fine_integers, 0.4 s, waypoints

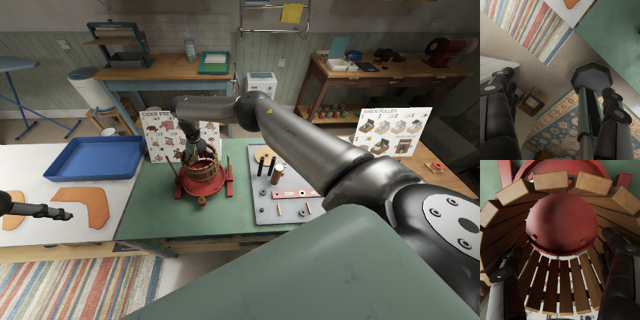R 659 -42 957, -1 -1 -100, 18 98 -2, 122, tips 0 -66 148, 23 69 147, 0 73 147, -23 69 148. L 407 383 1219, -6 19 -98, 24 -95 -20, 126, tips 0 76 145, 23 -74 147, 0 -74 147, -23 -74 147. Base. Head -24 52. Camera 141 -14 1593, 55 -26 -79, -41 -91 2
65905,-4193,95705,-2773,-31215,239,12201,0,-6636,14760,2303,6913,14743,0,7335,14686,-2303,6854,14832,40724,38320,121861,-29182,-3601,548,12610,0,7570,14488,2303,-7406,14655,0,-7406,14655,-2303,-7406,14655,0,0,0,-4182,9067

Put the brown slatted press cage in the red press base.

62598,-3530,94411,-2720,-31303,435,12610,0,-10739,12222,2303,9983,13104,0,7349,14643,-2303,10515,12653,40651,38258,121904,-29166,-3598,540,12610,0,7570,14488,2303,-7406,14655,0,-7406,14655,-2303,-7406,14655,2,18,3,-4177,9065
